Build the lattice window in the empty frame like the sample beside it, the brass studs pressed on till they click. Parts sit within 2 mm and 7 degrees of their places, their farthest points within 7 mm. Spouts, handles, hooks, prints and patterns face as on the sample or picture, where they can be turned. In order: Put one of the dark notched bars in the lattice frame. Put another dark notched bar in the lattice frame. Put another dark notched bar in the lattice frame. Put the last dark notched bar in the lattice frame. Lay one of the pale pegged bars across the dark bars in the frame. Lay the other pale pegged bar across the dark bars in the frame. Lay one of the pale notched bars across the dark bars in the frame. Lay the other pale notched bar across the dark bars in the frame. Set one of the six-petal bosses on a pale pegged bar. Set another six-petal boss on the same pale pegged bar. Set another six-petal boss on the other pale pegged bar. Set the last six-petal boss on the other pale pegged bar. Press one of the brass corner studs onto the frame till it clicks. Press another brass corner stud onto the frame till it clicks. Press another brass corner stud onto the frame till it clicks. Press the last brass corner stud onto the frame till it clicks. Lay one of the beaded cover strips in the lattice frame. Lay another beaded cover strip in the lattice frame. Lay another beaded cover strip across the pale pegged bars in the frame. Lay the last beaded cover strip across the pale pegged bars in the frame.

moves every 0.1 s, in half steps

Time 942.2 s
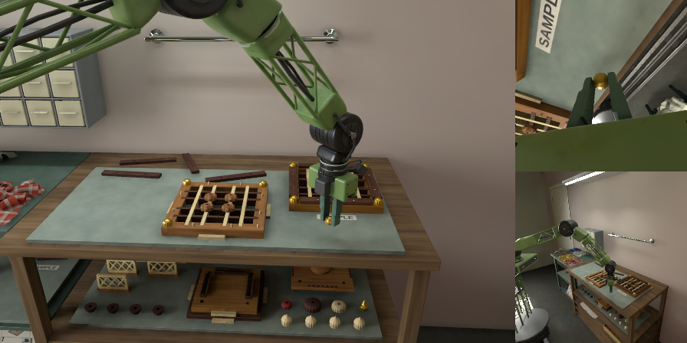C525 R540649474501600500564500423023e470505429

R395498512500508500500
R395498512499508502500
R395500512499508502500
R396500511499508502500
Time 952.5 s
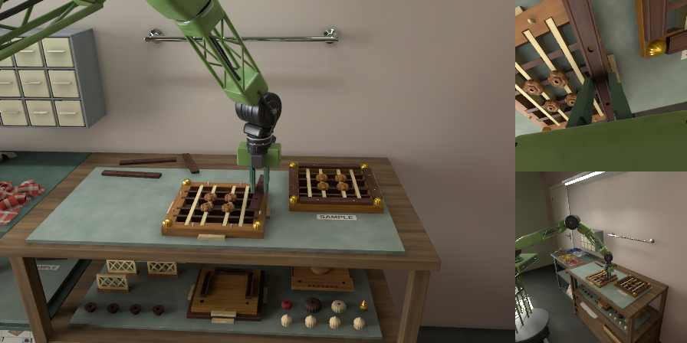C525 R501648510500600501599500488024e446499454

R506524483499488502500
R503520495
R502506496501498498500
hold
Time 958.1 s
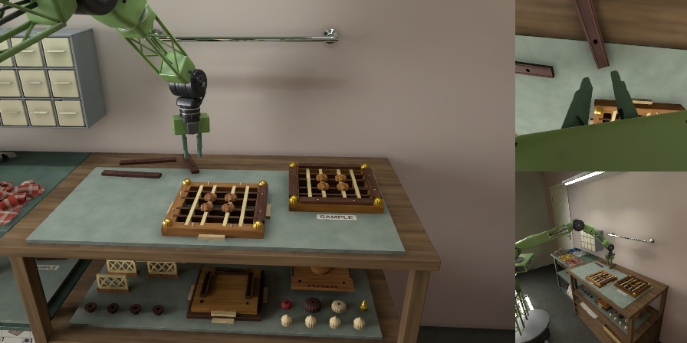C525 R446647573499600496596502527033e407514492

R469508603496492500500
R473522585496494500500
R482538562497496501500
R489546537
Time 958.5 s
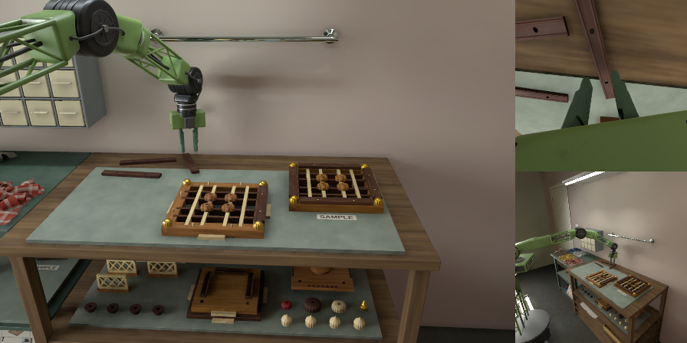C525 R440651591499600492595503531033e402537500

R495540515500498500500
R500522504
R502508501
hold
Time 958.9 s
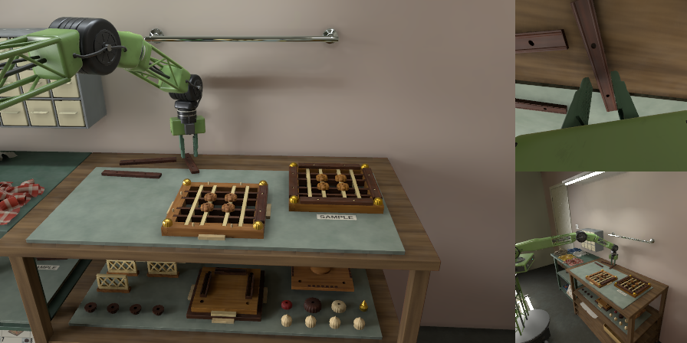C525 R440656593499600492595503532033e402545501

hold
hold
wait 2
R502500501
hold
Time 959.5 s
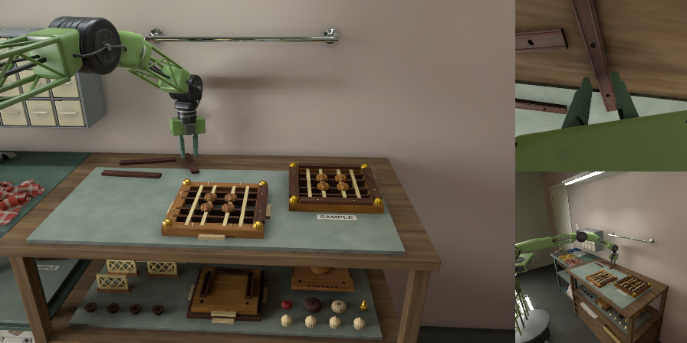C525 R440656593499600492595503531033e402544501

hold
hold
R501514498
R501528498501500498500
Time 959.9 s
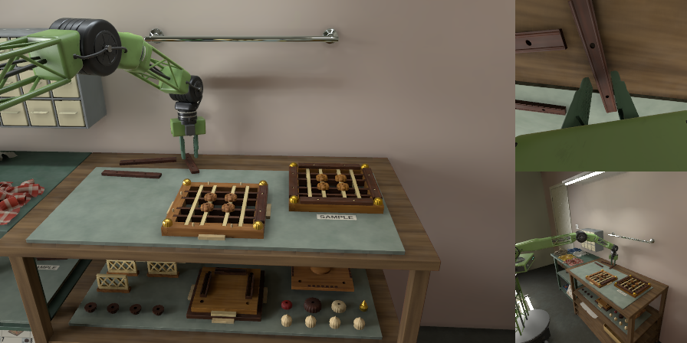C525 R440658593499600492595503531033e402545501

R501534498
R499526497
R501514498
hold
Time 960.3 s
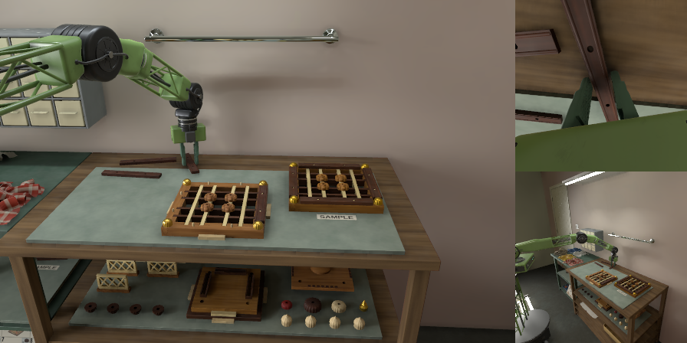C525 R440663593500600492595503531033e402549501

hold
R500500500500500500468
hold
hold
hold
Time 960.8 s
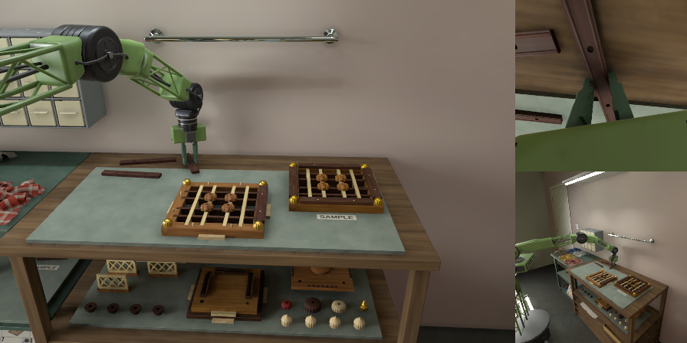C525 R440663593500600492595503531025e402549501

hold
hold
hold
hold
